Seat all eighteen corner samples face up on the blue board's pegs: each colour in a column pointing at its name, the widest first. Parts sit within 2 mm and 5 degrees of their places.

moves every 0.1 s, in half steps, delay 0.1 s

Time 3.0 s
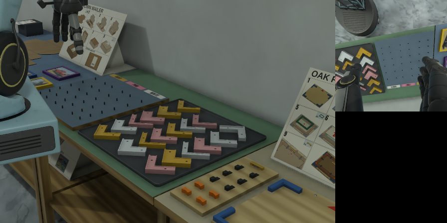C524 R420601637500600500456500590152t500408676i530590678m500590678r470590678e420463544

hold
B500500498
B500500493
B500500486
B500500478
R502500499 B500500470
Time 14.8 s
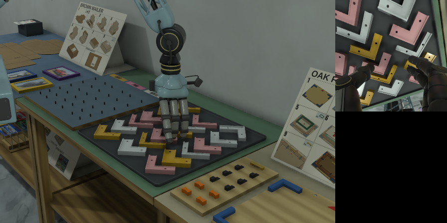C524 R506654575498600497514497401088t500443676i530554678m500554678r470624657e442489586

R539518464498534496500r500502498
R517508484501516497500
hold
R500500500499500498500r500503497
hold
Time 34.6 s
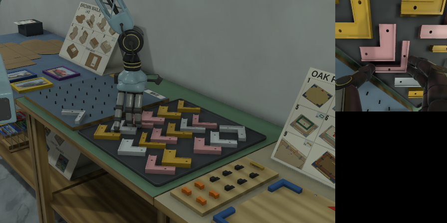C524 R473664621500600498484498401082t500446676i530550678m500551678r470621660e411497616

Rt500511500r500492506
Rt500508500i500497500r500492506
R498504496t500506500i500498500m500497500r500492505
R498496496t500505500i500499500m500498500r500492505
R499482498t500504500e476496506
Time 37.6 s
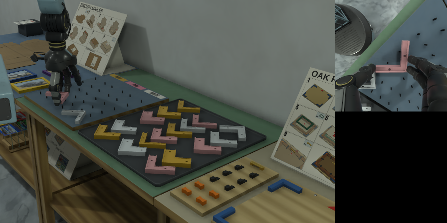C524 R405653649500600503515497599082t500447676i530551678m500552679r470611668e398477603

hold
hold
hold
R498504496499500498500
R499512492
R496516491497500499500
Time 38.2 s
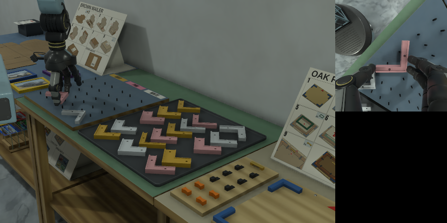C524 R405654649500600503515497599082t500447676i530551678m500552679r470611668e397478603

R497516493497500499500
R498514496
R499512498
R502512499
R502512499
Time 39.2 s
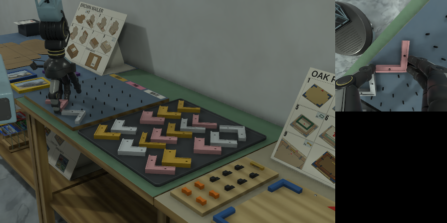C524 R405661647501600501515498599082t500447676i530551678m500552679r470611668e397482609

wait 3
Rt500502500i500499500m500498500
R500502500t500499500i500499500m500499500
Ri500501500m500501500
R499500498t500499500
R499498498t500499500i500502500m500502500
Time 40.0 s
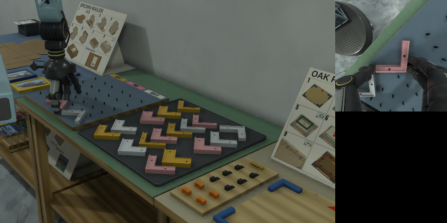C524 R405661647501600502515498599083t500446676i530551678m500552679r470611668e397483609

R500494500t500498500i500502500m500502500
R500484500t500497500i500503500m500503500
R502472499500502500500m500502500r500504497
R509464492500510500500m500501500r500509493
R523462482500524500500r500511492
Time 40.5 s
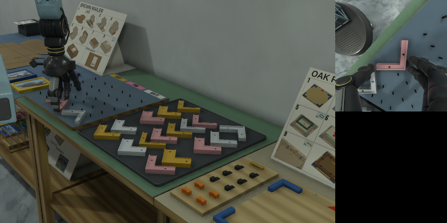C524 R405657647501600502516498599088t500443676i530554678m500555679r470613666e396480607

R541470465500546500500r500509493
R558476453500568500500r500505496
R578488438498588501500
R589496429498602501500r500502498
R597500423499610498500
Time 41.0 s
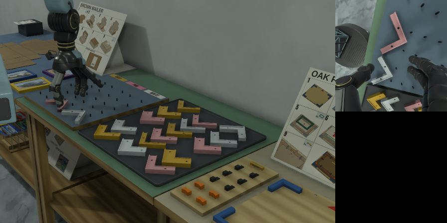C524 R418651636502600501565498576089t500443676i530554678m500555679r470623658e398474599

R600500420499614498500
R600500420499614498500r500503497
R602504419499614498500
R600506420499614498500
R599508418499614498500
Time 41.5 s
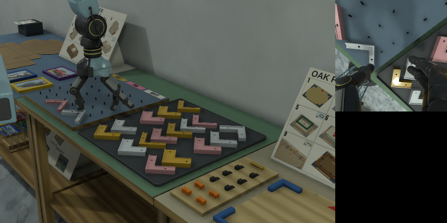C524 R444652616502600499599498485089t500443676i530554678m500555679r470622659e407474594

R602510419499614498500
R602512419499614498500
R599512422499612498500
R593512423499606498500
R584510433499594498500
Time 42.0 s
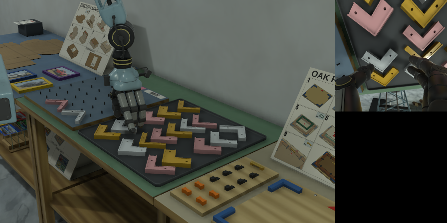C524 R469654595500600497540498408089t500443676i530554678m500555679r470622659e420479594

R571508443499580498500
R552506458499558498500
R534504472499536498500
R516502487499518498500
hold
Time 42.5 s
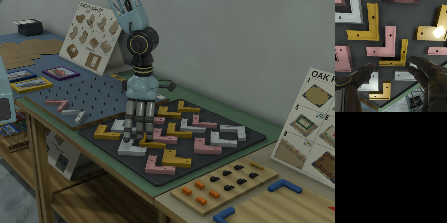C524 R483656584499600497485497401089t500443676i530554678m500555679r470622659e428485595

R500500500
Re493504509
hold
hold
hold
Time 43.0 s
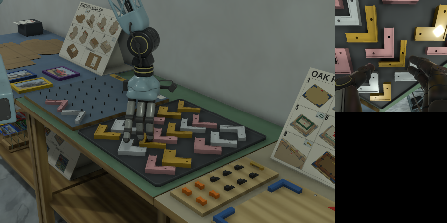C524 R483656584499600497484497401089t500443676i530554678m500555679r470622659e428486597

hold
R498514501
R496528502
R496534502
R498526501500498500500
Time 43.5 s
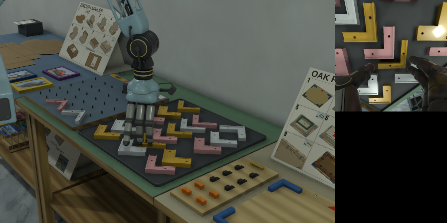C524 R483660584500600497484497401089t500443676i530554678m500555679r470622659e429488597

R500518500
R500512500
R500510500
R500506500
hold
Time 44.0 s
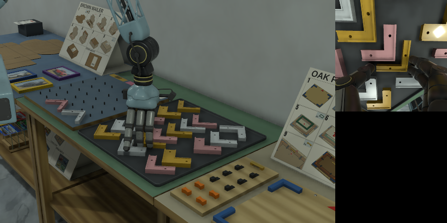C524 R483664584500600497485497401089t500443676i530554678m500555679r470622659e433491598

R499502498
hold
hold
hold
R500504500t500504500i500497500m500497500r500502498
R500506500t500505500i500496500m500496500
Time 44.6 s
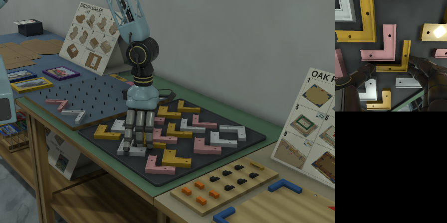C524 R483664584500600497485497401089t500442676i530554678m500555679r470622659e433491597

Rt500502500i500499500m500500499
R499506498t500506500i500497500m500498499r500501499
Rt500510500i500494500m500494500r500498502
Rt500513500i500492500m500492500r500494505
R499504498i500492500m500493500r500492506
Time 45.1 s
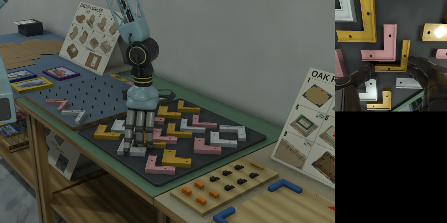C524 R483664584500600498485498401083t500445676i530551678m500551678r470620661e434491596

R499500498r500492506
R499488498t500508500i500496500m500496500r500494505
R498474501t500504500i500498500m500499500r500494504
R488462512498490501500t500501500i500500499m500501500r500502498
R474458525498476501500r500508494
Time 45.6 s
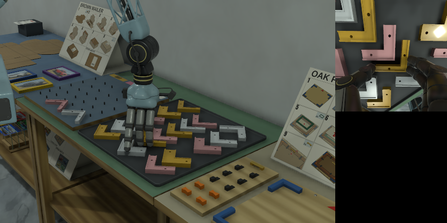C524 R482662584500600497485497401081t500447676i530550679m500551678r470610669e432489597

R449462548500452500500t500503500i500497500m500497500r500513490
R426466567500432500500t500505500i500495500m500495500r500509493
R403474588500412500500t500506500i500494500m500494500r500502498
R388482603500398500500i500495500r500499500
R378490612500390500500t500505500i500496500m500496500
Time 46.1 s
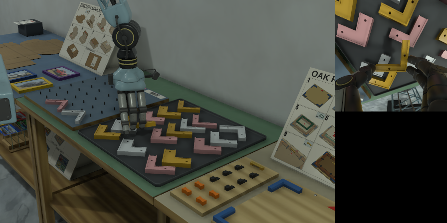C524 R468653597501600497531497405081t500447676i530550678m500551678r470613667e417480596

R376494612500388500500t500504500i500497500m500497500r500503497
R375496613500386500500i500498500m500498500r500506495
R373500614501386502500r500508494
R374502616501386502500i500497500
R375504615503386501500m500497500r500508494
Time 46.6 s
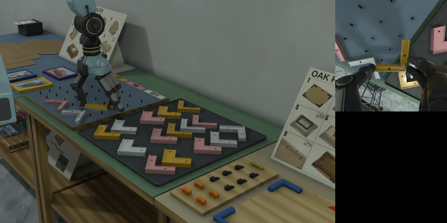C524 R437651626503600499597496475082t500446676i530550678m500551678r470609670e399476600

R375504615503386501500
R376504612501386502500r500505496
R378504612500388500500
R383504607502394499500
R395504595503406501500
